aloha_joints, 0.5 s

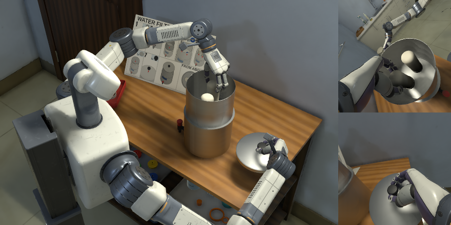R joints 40 38 -27 87 81 -58 27, 638 -164 132, -9 76 -64, 99 12 0, 26, tips 14 26 124, 23 68 125, 6 66 125, -10 43 56, -22 41 51. L joints 93 34 -74 80 111 -79 -37, 584 92 281, 0 1 -100, -9 100 1, 50, tips 16 -13 124, 24 -78 125, 6 -78 125, -10 -41 58, -22 -40 53. Torso joints 619. Camera -209 -939 1370, 36 63 -69, 86 -51 -2
[1.618, 0.594, -1.283, 1.390, 1.941, -1.381, -0.654, 0.52, 0.016, -0.013, 0.124, 0.024, -0.078, 0.125, 0.006, -0.078, 0.125, -0.010, -0.041, 0.058, -0.022, -0.040, 0.053, 0.691, 0.662, -0.480, 1.515, 1.417, -1.013, 0.467, 0.28, 0.014, 0.026, 0.124, 0.023, 0.068, 0.125, 0.006, 0.066, 0.125, -0.010, 0.043, 0.056, -0.022, 0.041, 0.051, 0.619]

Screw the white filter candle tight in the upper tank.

[1.724, 0.705, -1.436, 1.728, 1.487, -1.180, 0.392, 0.57, 0.016, -0.012, 0.124, 0.024, -0.081, 0.125, 0.006, -0.081, 0.125, -0.009, -0.038, 0.063, -0.021, -0.039, 0.059, 0.689, 0.661, -0.480, 1.511, 1.417, -1.010, 0.462, 0.12, 0.018, 0.049, 0.117, 0.022, 0.054, 0.121, 0.006, 0.059, 0.123, -0.010, 0.042, 0.056, -0.022, 0.042, 0.050, 0.623]
